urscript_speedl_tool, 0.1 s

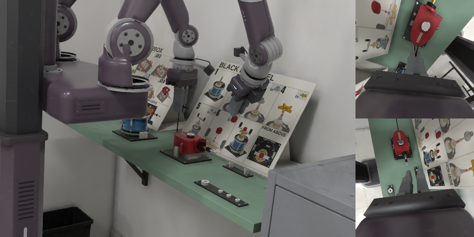R 187 320 1461, -17 79 58, 82 -22 53, 16. L 36 373 1644, -1 100 0, -62 -1 -78, 2. Base. Camera 511, 2 24 97, 100 -8 0

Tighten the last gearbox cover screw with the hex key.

speedl(in_tool([0.000, 0.000, 0.000, 0.00, 0.00, 0.00]), a=5) # right
rq_move(211) # right
speedl(in_tool([0.000, 0.001, 0.010, -0.02, 0.03, 2.05]), a=5) # left
rq_move(255) # left
set_base([0.000, 0.000, 0.00])
